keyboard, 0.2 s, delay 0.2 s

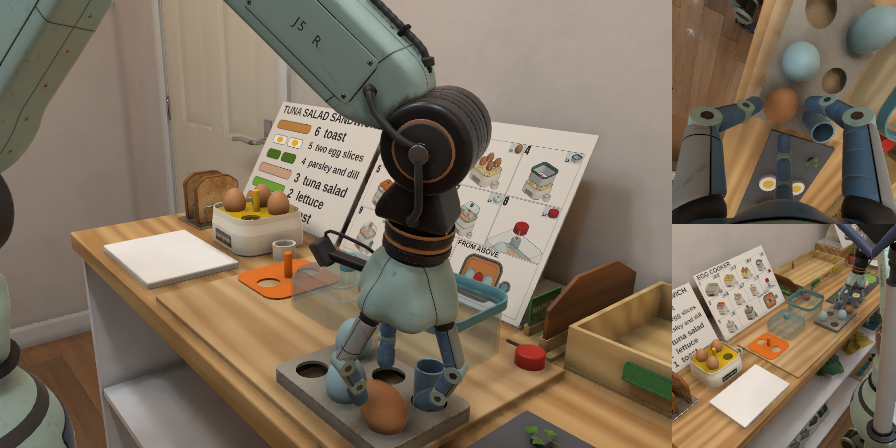R 54 319 511, -10 98 18, 85 -1 52, 55, tips 0 -35 146, 31 17 146, -31 18 146. Base. Camera 395, 0 30 96, 100 0 0

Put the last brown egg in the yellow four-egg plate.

> a3 r1 w3 k6 e3 l4
